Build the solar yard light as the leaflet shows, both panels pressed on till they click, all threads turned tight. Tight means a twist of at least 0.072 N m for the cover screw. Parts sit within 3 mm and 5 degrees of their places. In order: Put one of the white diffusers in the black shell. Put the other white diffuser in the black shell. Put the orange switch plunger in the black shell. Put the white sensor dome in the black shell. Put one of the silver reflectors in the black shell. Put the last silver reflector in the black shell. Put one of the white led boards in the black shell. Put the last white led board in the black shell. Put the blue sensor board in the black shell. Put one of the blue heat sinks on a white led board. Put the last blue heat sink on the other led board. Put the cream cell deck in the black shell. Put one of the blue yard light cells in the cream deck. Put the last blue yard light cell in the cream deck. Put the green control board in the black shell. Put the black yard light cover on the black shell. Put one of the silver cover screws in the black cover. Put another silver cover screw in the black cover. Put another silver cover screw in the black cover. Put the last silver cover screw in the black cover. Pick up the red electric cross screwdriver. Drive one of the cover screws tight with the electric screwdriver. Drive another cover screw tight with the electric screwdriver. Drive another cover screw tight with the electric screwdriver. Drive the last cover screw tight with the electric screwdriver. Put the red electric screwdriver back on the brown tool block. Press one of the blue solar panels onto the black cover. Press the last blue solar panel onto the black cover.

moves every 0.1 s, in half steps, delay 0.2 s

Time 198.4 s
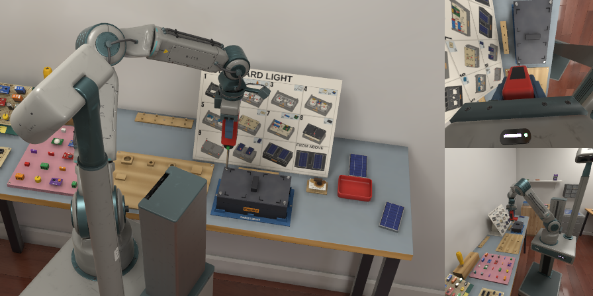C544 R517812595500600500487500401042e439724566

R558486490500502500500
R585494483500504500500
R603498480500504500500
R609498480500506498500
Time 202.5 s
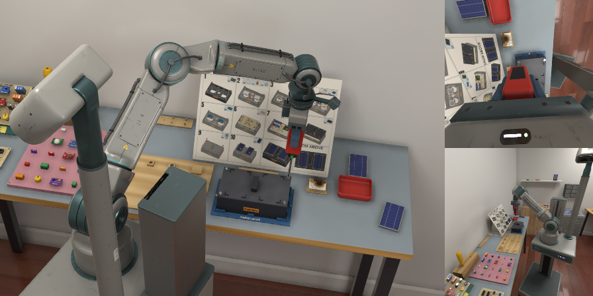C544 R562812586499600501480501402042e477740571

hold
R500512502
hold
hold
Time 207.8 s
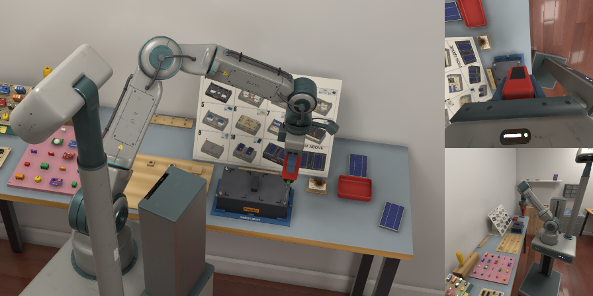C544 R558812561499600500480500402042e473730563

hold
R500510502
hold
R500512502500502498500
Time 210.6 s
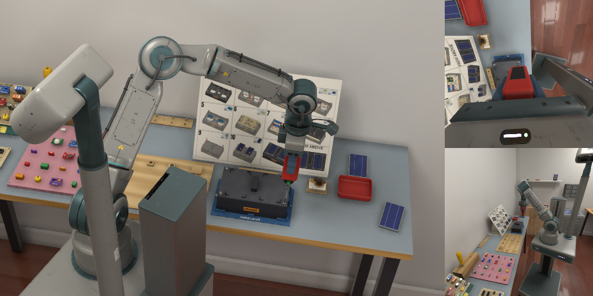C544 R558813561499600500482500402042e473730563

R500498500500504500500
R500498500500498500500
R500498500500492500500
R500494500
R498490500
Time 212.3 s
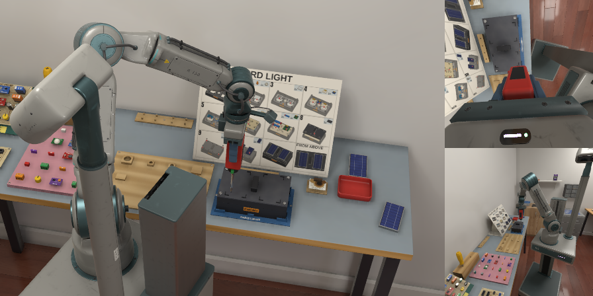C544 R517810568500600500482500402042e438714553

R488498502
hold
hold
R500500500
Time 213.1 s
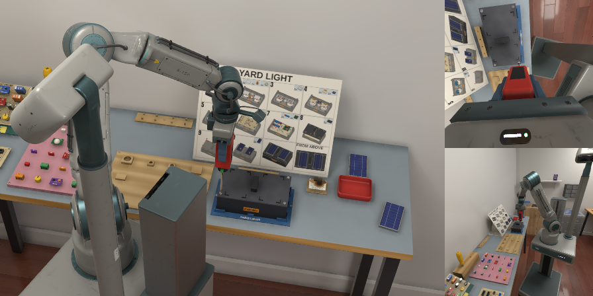C544 R513811569500600500481500402042e435714552

R500510498
R500510500500502500500
hold
hold
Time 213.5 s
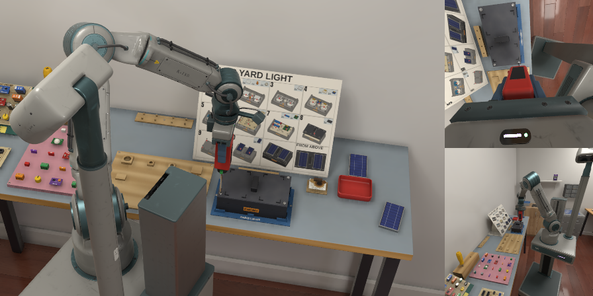C544 R513812569500600501480501402042e436714552

hold
hold
hold
hold
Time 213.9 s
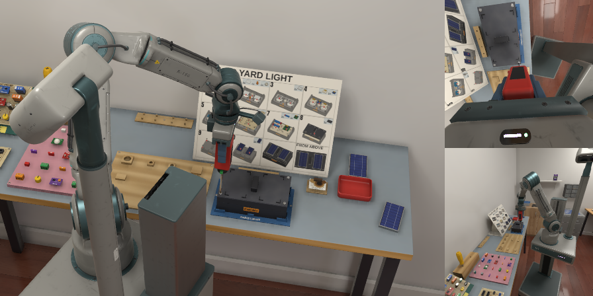C544 R513812569500600500480500402042e436714552

hold
hold
hold
hold
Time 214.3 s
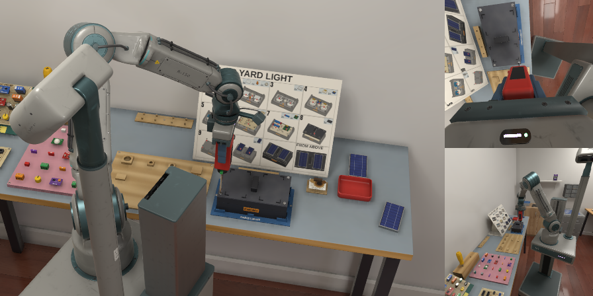C544 R513812569500600500480500402042e436714552

hold
hold
hold
hold
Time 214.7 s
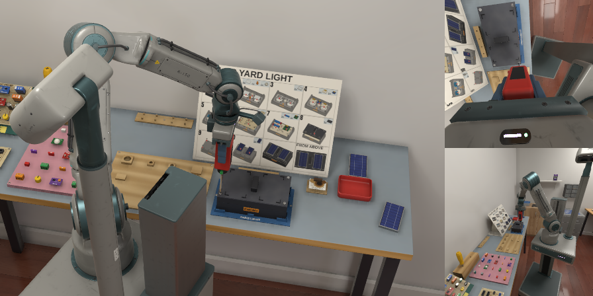C544 R513812569500600500480500402042e436714552

R498508500
hold
R500510500
hold
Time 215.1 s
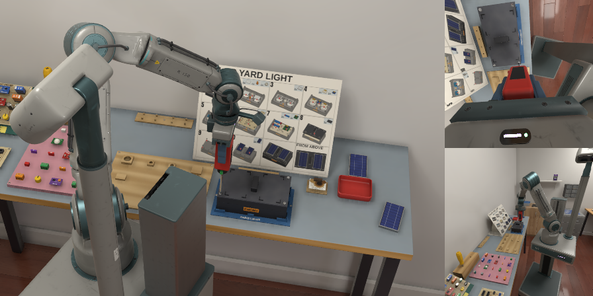C544 R513812569500600500480500402042e436714552

hold
R498508502
hold
R498508500500502500500
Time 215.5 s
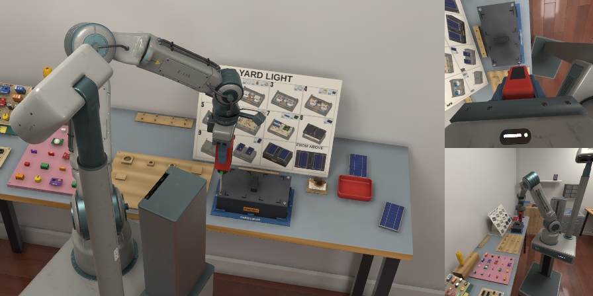C544 R513812569500600500480500402042e436714553

R500508500500502500500
hold
hold
R498510500
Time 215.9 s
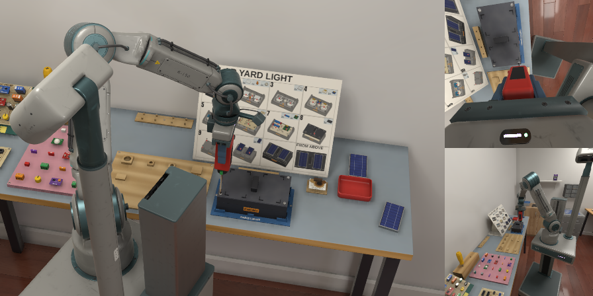C544 R513812569500600500479500402042e436714553

hold
hold
hold
hold
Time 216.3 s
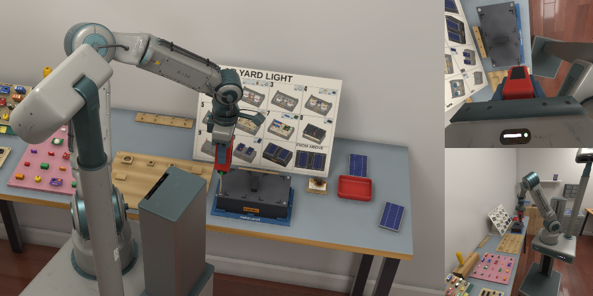C544 R513813569500600500479500402042e436714553

hold
hold
hold
R500498500500500500500
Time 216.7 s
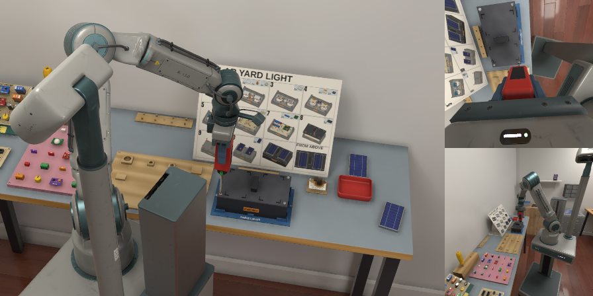C544 R513813569500600500480500402042e436714552

hold
hold
hold
hold
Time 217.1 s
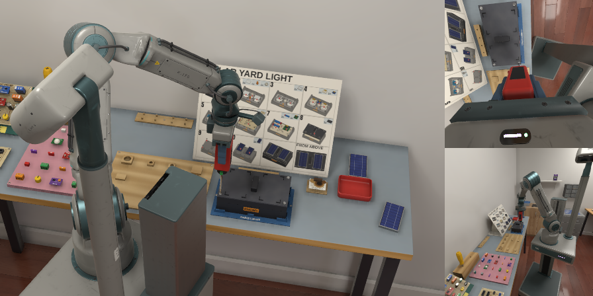C544 R513813569500600501483501402042e436714552

R502498502500498500500
R502498502500492500500
R500494500
R500488500
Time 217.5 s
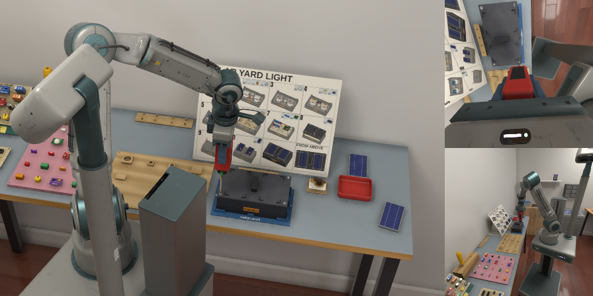C544 R513813569500600500485500401042e436714552

R500474500
R494464504
R469466525498500500500
R440476548
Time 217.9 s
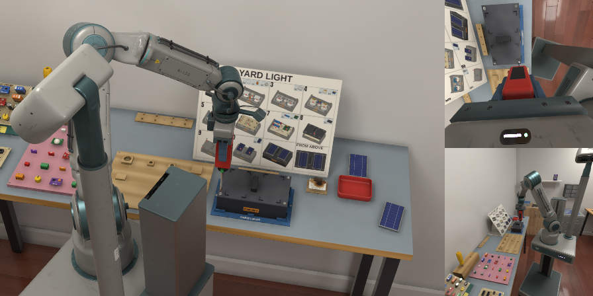C544 R512807570500600501486501401042e435712549

R418488567
R412496571e436512502
R412498571
R411498573500502500500
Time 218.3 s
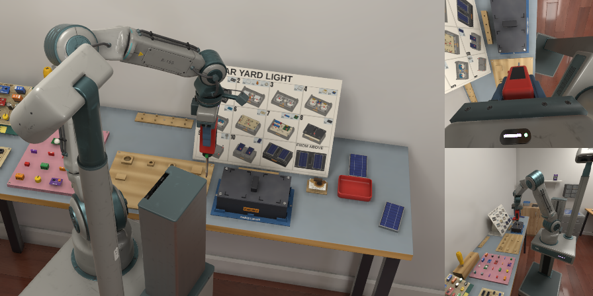C544 R498805582500600500486500401042e423713548

R411498575
R413500573
R413500573
R413498573500502500500
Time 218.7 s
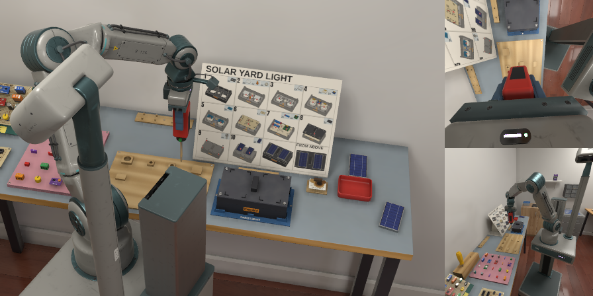C544 R479805597501600500485500401042e411717549

R411498573e453530516
R411498573e455532518
R411498573
R413498573502502502500
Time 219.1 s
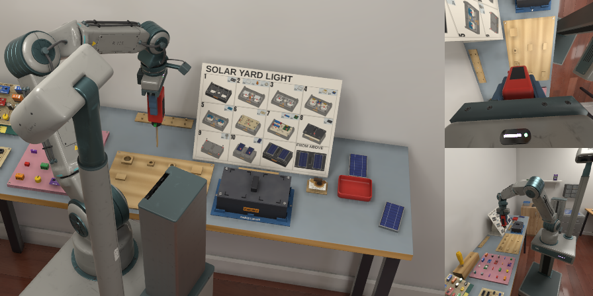C544 R458805615501600499484499401042e401723551

R413498573
R413498575500502500500
R413498575e471542529
R413498575e473544531
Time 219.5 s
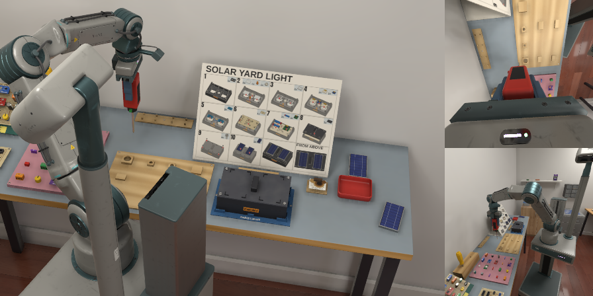C544 R441805628500600499483499402042e395729555

R413498573
R413498573502502500500
R413498573
R413498573
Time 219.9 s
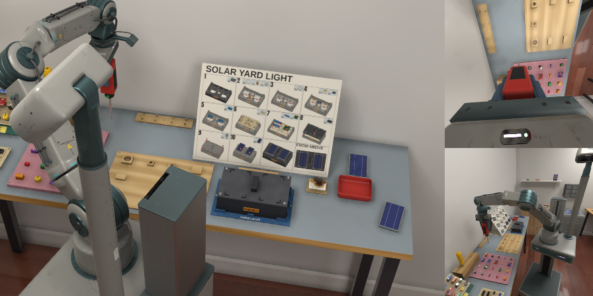C544 R423805644501600499482499402042e390738562

R417502573
R420508569502502502500e508558550
R434510558
R448512546
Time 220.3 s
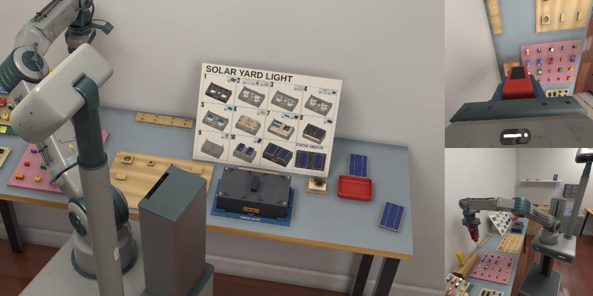C544 R403807660500600500481500402042e391749571

R465508531
R479504521500500500500
R490500510
hold
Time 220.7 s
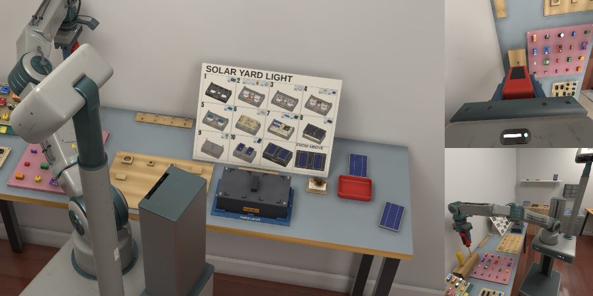C544 R396809666500600500481500402042e394757578

hold
hold
hold
hold
hold
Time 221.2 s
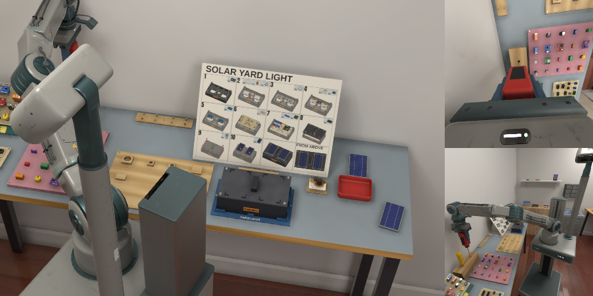C544 R396809666500600500481500402042e394757578

R500496500
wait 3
R504498500
R506500500
R508504498
R504506498
